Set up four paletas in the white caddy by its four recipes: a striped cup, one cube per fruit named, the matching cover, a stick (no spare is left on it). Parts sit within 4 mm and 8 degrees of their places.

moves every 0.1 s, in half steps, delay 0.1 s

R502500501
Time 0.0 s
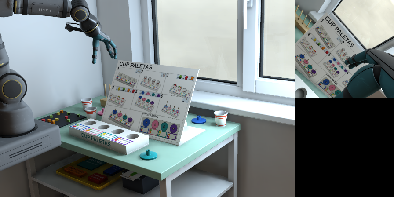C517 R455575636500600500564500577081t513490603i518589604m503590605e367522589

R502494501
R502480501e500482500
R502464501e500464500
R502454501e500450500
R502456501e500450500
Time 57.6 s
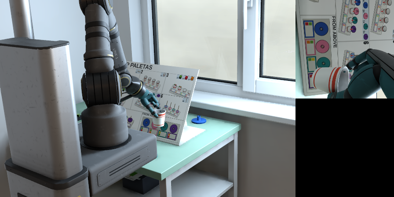C517 R500627627554583485528500596031t513510605i513569606m505537560e460519570

R397528501t499502500
R412524501500502500500i500498500
R432518502500502500500
R461510501t500501500
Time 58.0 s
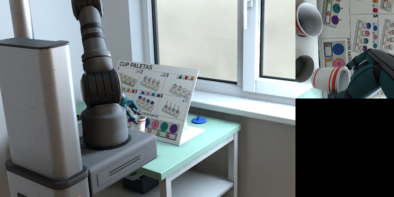C517 R483632627554583483529500596030t513510605i513569606m505537560e453522574

R483504501
hold
hold
hold
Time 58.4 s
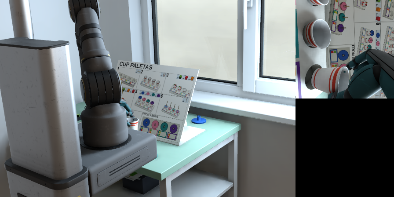C517 R476634627554583483530500595030t512510605i513569606m505537560e451523575

hold
Rt501502500
R504498500
hold
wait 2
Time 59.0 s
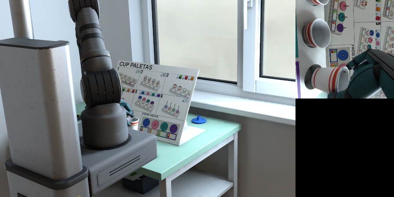C517 R477634627554583483530500595030t513510605i513569606m505537560e451523575

R501512503
R501528503501500498500
R501542503
R502548501
R502544501
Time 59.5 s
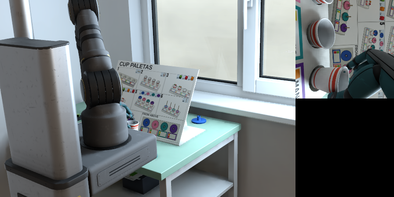C517 R476638627554582483530500595030t513510605i513569606m505537560e450526578

R503536499t499501500
R503520499
hold
R501502498t500502500
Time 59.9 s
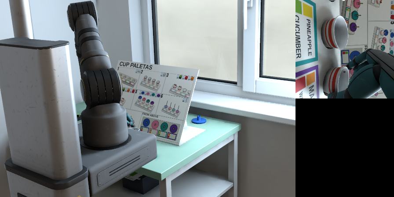C517 R476644628554582483530499595030t513510605i513569606m505537560e448531583

Ri500497500
hold
hold
Rt501503500
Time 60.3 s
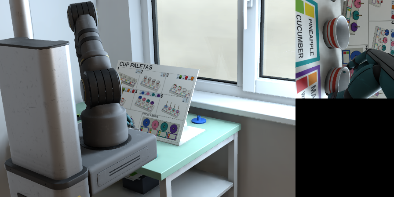C517 R476645627554582483530499595030t512510605i512568606m505537560e448531583

Rt500501500i500499500
Rt499500500i500501500
Rt500499500
Rt500498500i500502500
Rt500497500i500502500
Rt500496500i500503500
Rt500493500i500507500m500500501
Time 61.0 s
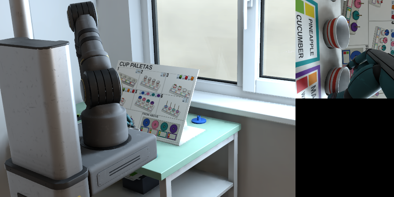C517 R476645627554582483530499595032t512508605i512570606m505537560e448531583

Rm500500502
Rt501496500
hold
Rm500500501
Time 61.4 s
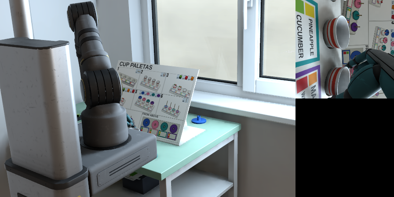C517 R476645627554582483530499595043t513501605i512577606m505537562e448531583

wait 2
R501476503501500506500
R498456506503500514500
R488452516507500526500
R478464527511500535500
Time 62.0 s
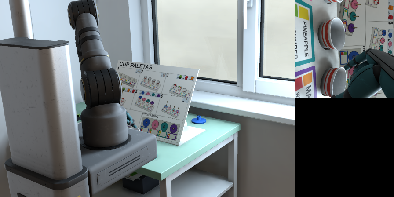C517 R476642628552584484530500595043t513501605i512577606m505537562e450528580

R471480534513500539500
R466490538514500542500
R466496538514500542500
R466500538514500545500
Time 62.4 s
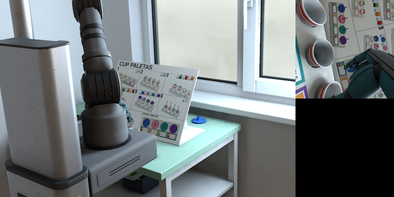C517 R471637633532594490530500595043t513501605i512577606m505537562e454523576

R467502536513500544500
R471506534512500541500
R479516525509500527500
R490528512505500515500
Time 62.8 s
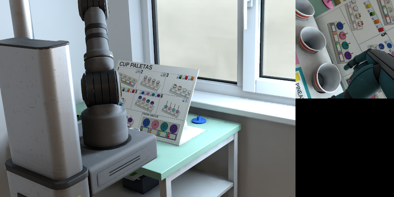C517 R463638640506600498530500595043t513501605i512577606m505537562e459523576

R496532502
R500528500
hold
hold
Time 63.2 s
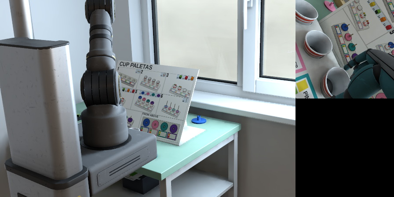C517 R462643642500600499530501595043t513501605i512577606m505537562e463526581

R503500499
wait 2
Rt500505500i501497500
Rt500510500i501492500
Ri500491500
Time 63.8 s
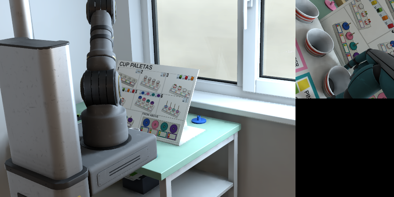C517 R462644642500600499530500595040t513504605i513575606m505537562e463527582

Rt500501500i500501500m500500499
Rt500499500i500502500
Rt500501500i500500499m500500498
hold
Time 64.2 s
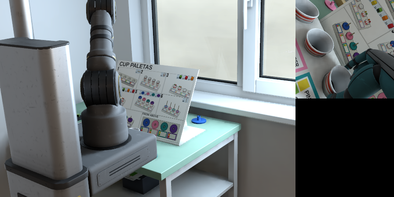C517 R462644642500600499530500595035t513507605i513573606m505537561e463527582

Ri500499500
Rt500503500i500498500m500500499
hold
hold
Ri500498500
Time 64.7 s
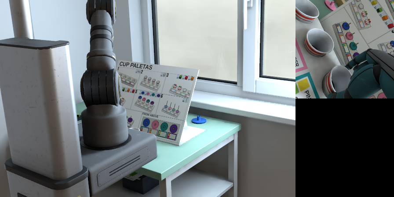C517 R462644642500600499530500595032t513509605i513571605m505537560e463527582

hold
R501496498t500503500
Ri500498500
R502496497
R504500498
R504502498
